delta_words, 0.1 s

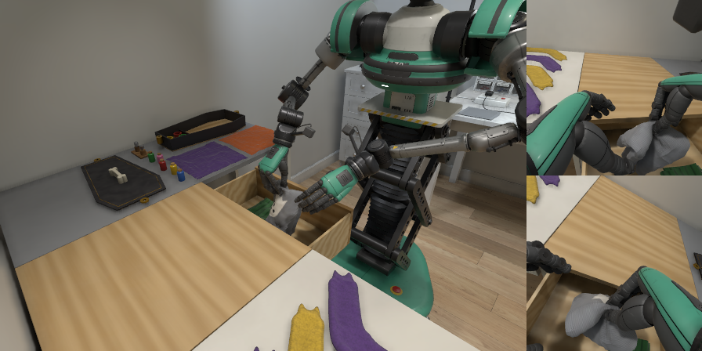R 28 500 775, 21 98 -7, -82 14 -55, 0, tips 14 36 126, 20 50 126, 4 51 125, -12 47 121, -28 49 109. L 108 483 725, -60 70 38, 60 9 79, 85, tips 15 3 124, 21 -97 125, 4 -96 125, -12 -98 122, -28 -96 106. Base. Camera 1330, -2 50 87, 100 5 0

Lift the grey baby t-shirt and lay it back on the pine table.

R right 0t504527490i500486495m500495497r500500500l500501500 L left 6 down 7 away 4 tipaway 0 open 1t500500500i500500500m500499500r500499500l499498499
